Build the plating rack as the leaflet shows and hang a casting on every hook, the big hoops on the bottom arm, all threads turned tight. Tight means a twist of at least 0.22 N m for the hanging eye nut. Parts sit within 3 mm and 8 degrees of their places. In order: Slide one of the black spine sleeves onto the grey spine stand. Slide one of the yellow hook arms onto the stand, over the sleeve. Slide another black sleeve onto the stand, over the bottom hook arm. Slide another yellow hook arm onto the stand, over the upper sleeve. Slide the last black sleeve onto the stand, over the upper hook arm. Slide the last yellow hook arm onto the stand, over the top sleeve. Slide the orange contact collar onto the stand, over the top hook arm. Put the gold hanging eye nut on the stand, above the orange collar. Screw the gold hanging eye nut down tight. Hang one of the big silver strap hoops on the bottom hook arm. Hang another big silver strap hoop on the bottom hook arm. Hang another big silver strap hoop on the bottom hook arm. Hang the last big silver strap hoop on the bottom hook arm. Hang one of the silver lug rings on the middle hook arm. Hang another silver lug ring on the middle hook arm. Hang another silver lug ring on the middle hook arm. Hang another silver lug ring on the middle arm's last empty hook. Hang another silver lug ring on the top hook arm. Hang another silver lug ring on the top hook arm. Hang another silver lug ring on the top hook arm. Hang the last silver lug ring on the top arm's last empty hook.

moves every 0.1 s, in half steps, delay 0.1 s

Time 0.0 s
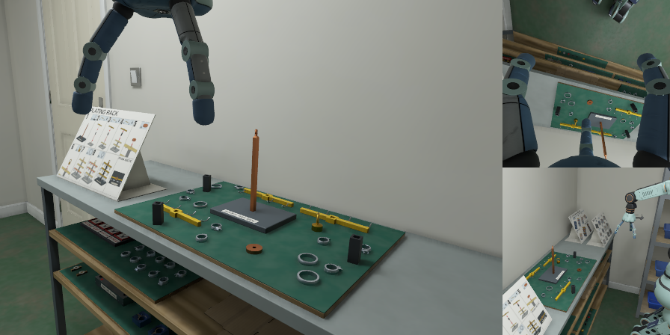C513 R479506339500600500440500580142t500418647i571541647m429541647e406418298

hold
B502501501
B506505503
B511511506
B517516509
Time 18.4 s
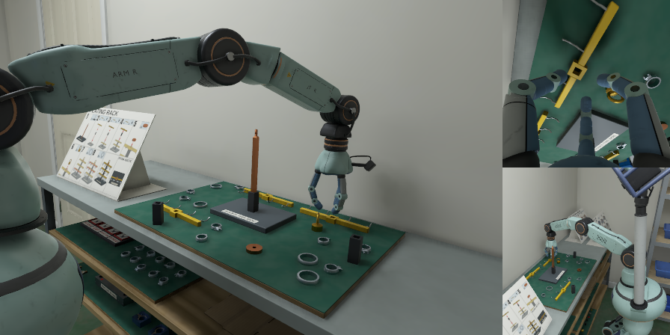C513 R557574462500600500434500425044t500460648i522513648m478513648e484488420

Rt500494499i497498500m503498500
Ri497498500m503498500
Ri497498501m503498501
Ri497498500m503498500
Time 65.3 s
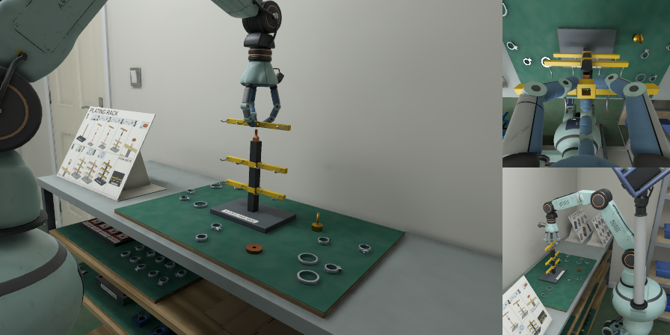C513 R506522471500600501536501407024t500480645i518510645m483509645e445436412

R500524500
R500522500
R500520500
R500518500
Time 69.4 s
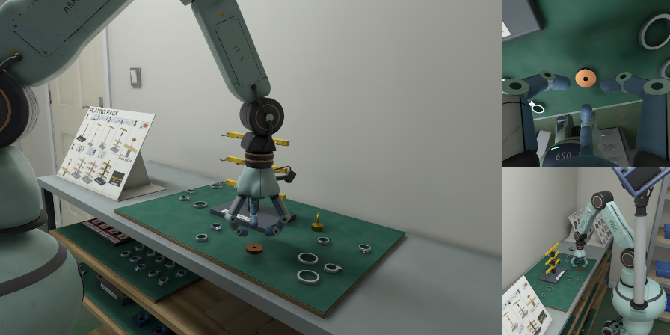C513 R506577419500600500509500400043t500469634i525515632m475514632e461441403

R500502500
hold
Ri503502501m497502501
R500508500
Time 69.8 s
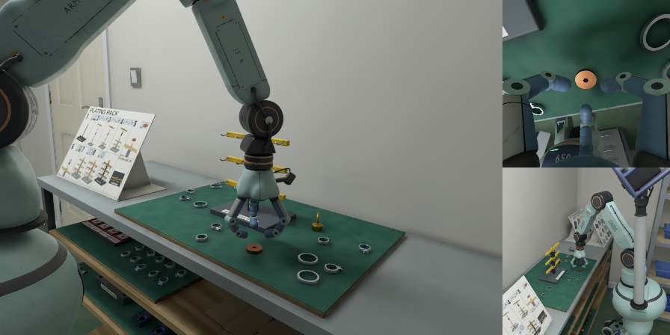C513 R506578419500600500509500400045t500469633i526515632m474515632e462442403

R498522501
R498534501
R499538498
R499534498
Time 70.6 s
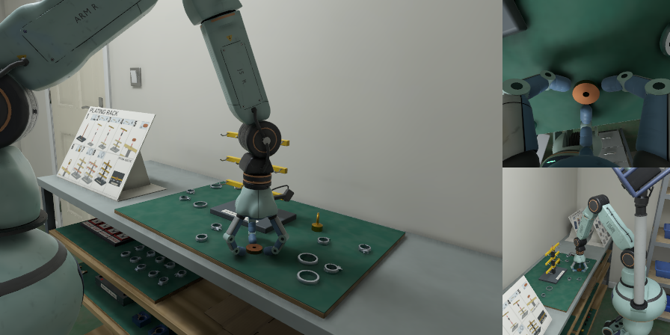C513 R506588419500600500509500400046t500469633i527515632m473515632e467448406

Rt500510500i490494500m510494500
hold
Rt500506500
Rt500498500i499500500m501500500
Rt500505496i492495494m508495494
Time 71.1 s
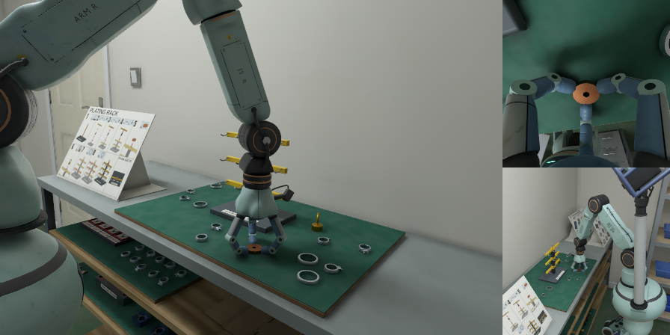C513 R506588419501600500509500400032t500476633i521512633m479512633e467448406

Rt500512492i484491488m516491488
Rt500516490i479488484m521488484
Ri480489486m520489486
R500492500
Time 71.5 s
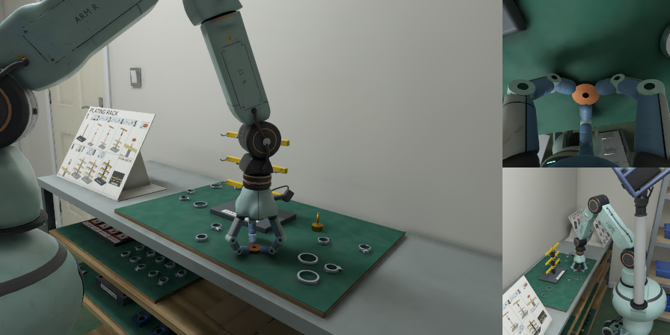C513 R506588419501600500509500400030t500476632i519511631m480511631e467448406

R500480500
R501458502
R500430504
R497404512500498500500
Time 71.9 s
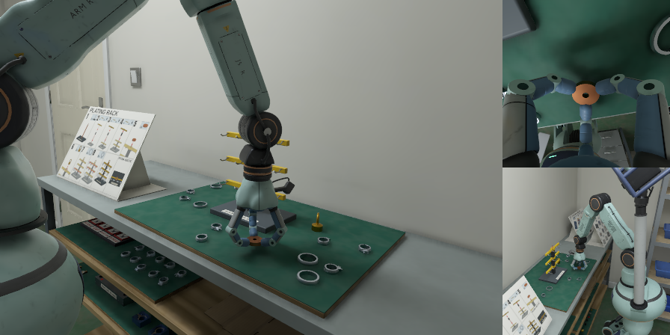C513 R506579419501600500509500400030t500476632i519511631m480511631e462442403

R497388521498492501500
R498380532499488503500
R498378543501482502500
R499384554500478500500
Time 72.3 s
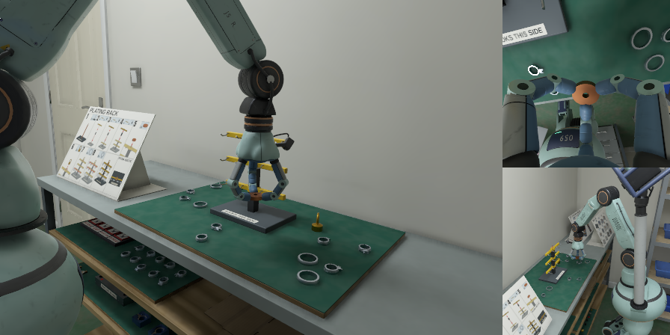C513 R506556425501600500516500401030t500476632i519511631m480511631e450433400

R500388564498476501500
R500398575499474503500
R500406589501470502500
R501424599501470502500
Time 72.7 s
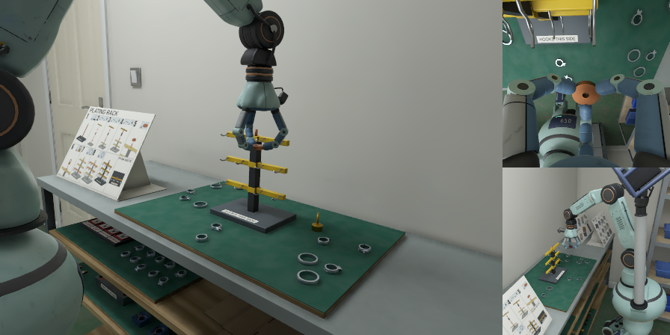C513 R505532440501600500535500406030t500477632i519511631m480511631e441428399

R501442608501470502500
R502468606500474500500
R501492590500482500500
R501506566501488502500
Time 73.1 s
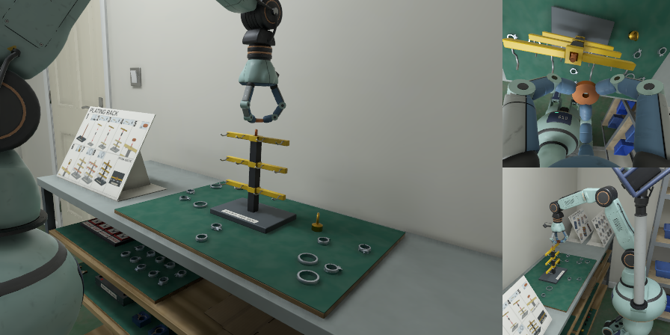C513 R506522464500600499554499416030t500476632i519511631m480511631e444433409

R500510542i481488486
R501510520502498499500
R499506507
hold
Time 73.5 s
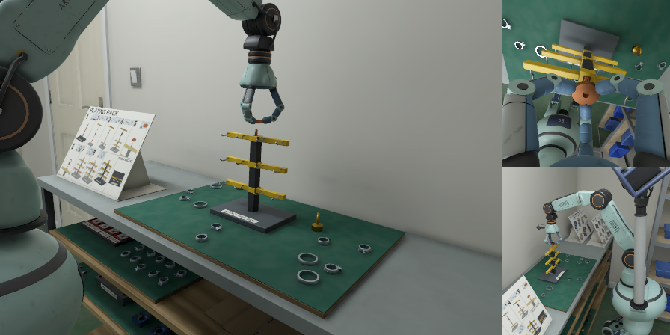C513 R506523470500600500557500418030t500476632i519511631m480511631e445436413

hold
hold
hold
R504510500501498502500
R506518499503498501500
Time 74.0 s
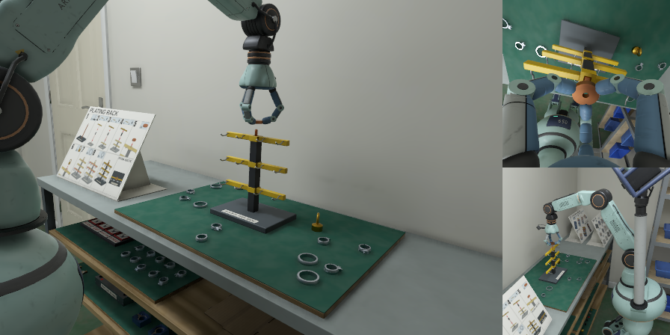C513 R506524470500600500557500418030t500476632i519511631m480511631e445436413

R504518500
R500512500
R500510500
R500508500
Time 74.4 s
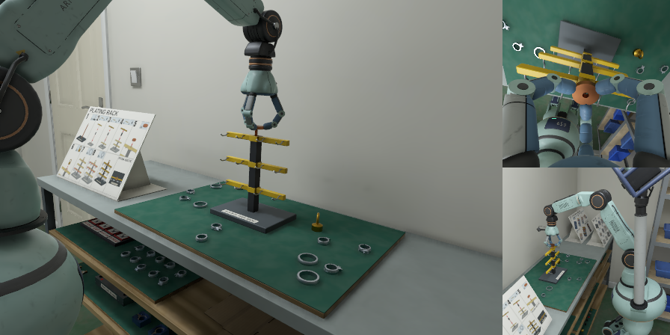C513 R506527470500600501558501418030t500476632i519511631m480511631e446437413

R500506500
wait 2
R500498500
R500492500
R500492500
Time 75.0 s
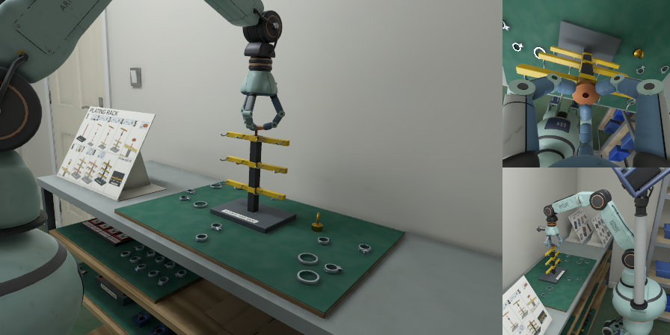C513 R506527470500600501558501418030t500476632i519511631m480511631e446437413

R500496500
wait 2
Ri481487486m519488486
R498500501499498503500
R498504501
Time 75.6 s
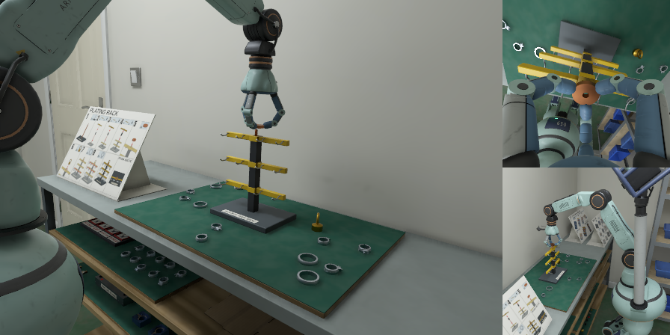C513 R506526470500600501558501418030t500476632i519511631m480511631e446437413

R500508500
R499510498
R499508498
hold
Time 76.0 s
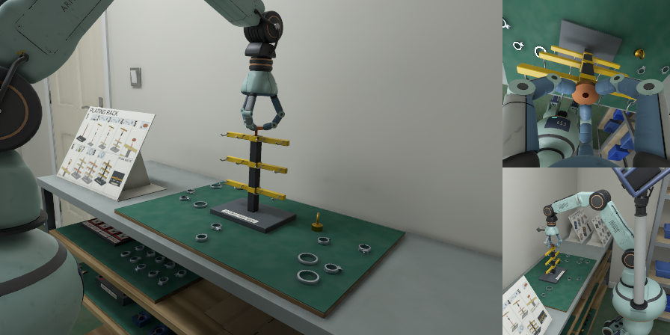C513 R506527470499600501558501419030t500476632i519511631m480511631e447437413

hold
R500498500
R500492500
R500492500
hold
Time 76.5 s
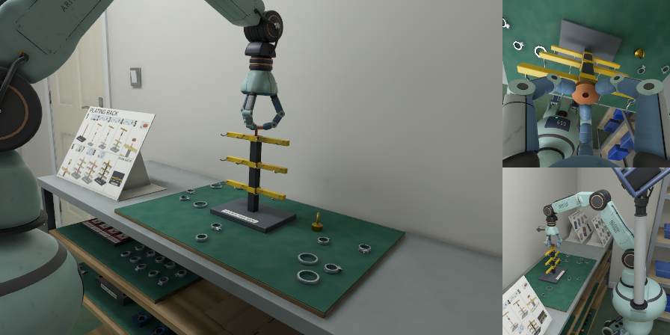C513 R506527470498600501558501419030t500476632i519511631m480511631e447437413

hold
R498498501501502497500
R497498499
R497502499
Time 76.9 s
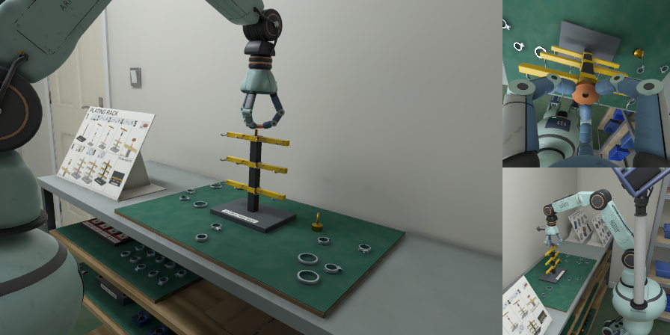C513 R506526470500600501558501418030t500476632i519511631m480511631e446437413

R500508500
R500510500
R500508500
hold
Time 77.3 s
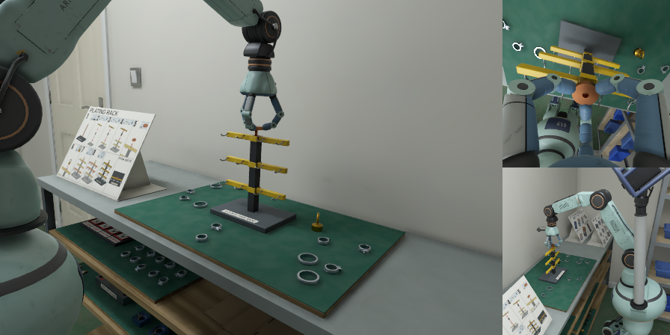C513 R506528470500600501558501418030t500476632i519511631m480511631e446437413

hold
hold
R500510500
R500518500
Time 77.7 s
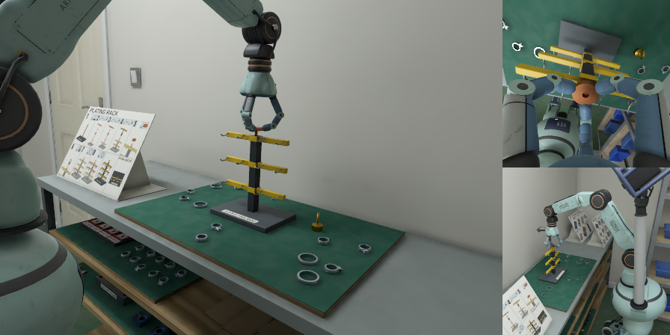C513 R506528470500600501558501418030t500476632i519511631m480511631e446437413

R501516502
R501510502
R498506501
hold
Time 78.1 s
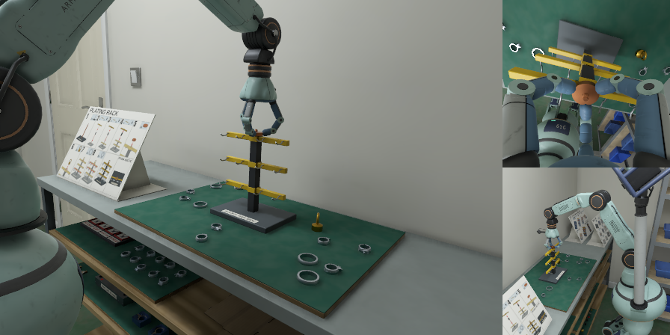C513 R506531470500600501558501418030t500476632i519511631m480511631e447438414

hold
Rt500512493i486490490m515490490
Rt500504498i495496497m506496497
Rt500499500i501500500m499500500
Rt500497500i503502500m497502500
Rt500495500i504502500m496502500
R500502500t500494501i505503500m496503500
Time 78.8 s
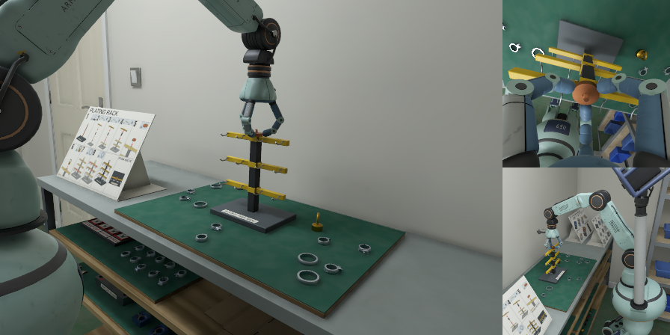C513 R506531470500600501558501418035t500474632i522512632m478512632e447438414

Rt500497501
Ri502502501
R500500500t500499501m499501501
R500494500
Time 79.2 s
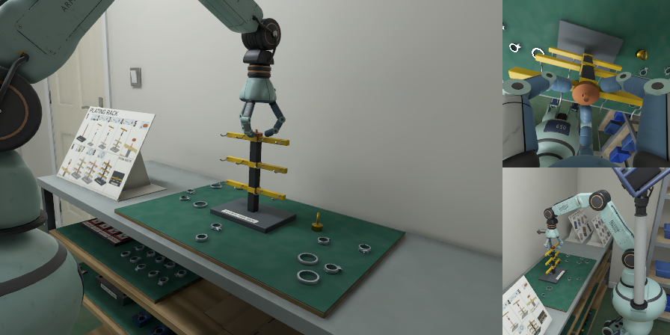C513 R506531470500600501558501418043t500471632i526515632m474515632e447438414

R500484500
R500474500
R500468500
R500474500
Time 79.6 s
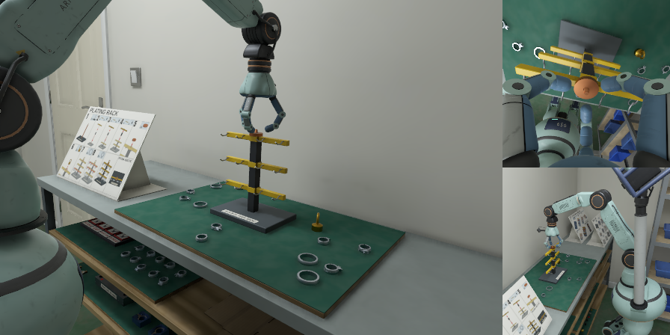C513 R506527470500600501558501418044t500470633i526515633m474515633e446437413

R500482500
hold
hold
hold
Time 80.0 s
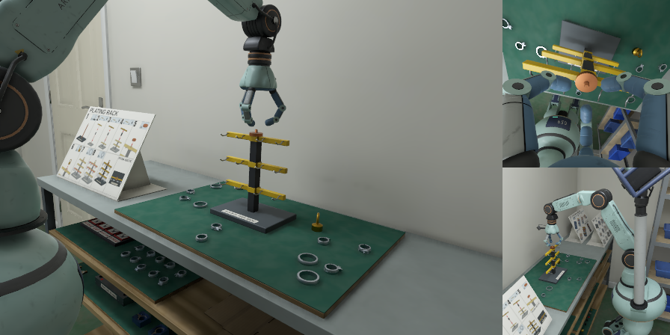C513 R506524470500600501558501418044t500470633i526515633m474515633e445436412

Rt500498502i502501502m498501502
Rt500488509i511506510m489506510
Rt500469515i528516515m473516515
Rt500458512i537521512m464521512
Rt500462504i532518504m468518504
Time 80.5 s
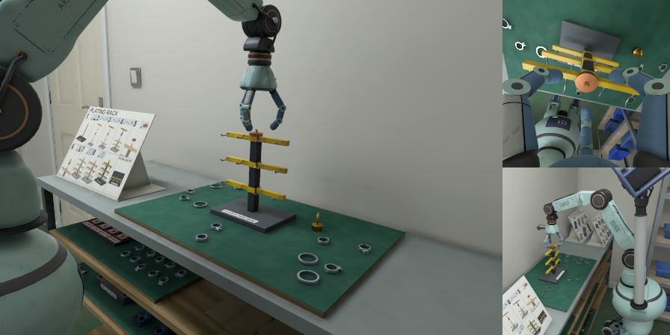C513 R506524470500600501558501418087t500448646i544526646m456526646e445436412

Rt500478498i520511498m480511498
Rm491505498
hold
Ri501501500
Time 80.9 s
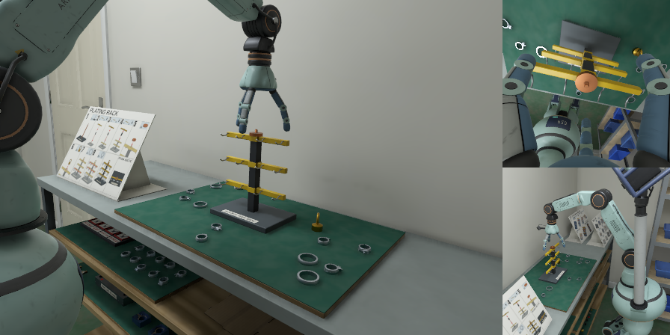C513 R506524470500600501558501418142t500419647i570540647m429541647e445436412

hold
R502492499t500513500i489494500m511494500
R502478499i489494500
R513468496500498500500t500511500i491495500m509495500
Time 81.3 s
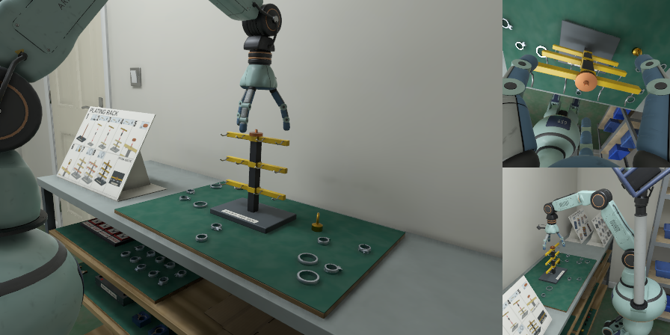C513 R506523470500600501558501418133t500426647i565537647m435538647e445436412

R538462491500492500500t500506499i491495499m509495499
R567470483500480500500t500505500i490494500m509495500
R597490476500464500500t500505500i490494500m509495500
R614516470499454498500t500506500i490494500m510494500
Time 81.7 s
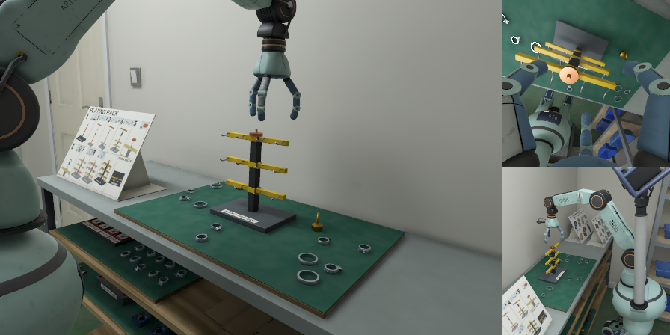C513 R517516467500600501567501426109t500435646i553531647m446531647e449438412

R615538467499452498500t500507500i490494500m510494500
R606560467499450498500t500508500i490494500m510494500
R593580467499446498500t500508500i490494500m510494500
R575598467501442497500t500508500i490494500m510494500
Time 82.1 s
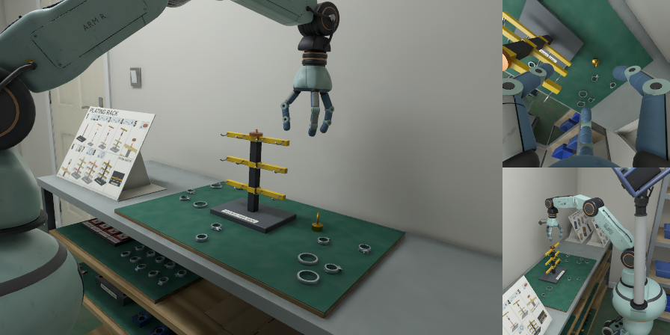C513 R543529459499600500592501461083t500445647i540523647m459523647e470456415

R552610471501440497500t500508500i490494500m510494500
R527618474499442498500t500510500i489494500m511494500
R506622480499450498500t500512500i494497500m510495500
R491614482501462497500t500512500i495497500m505497500
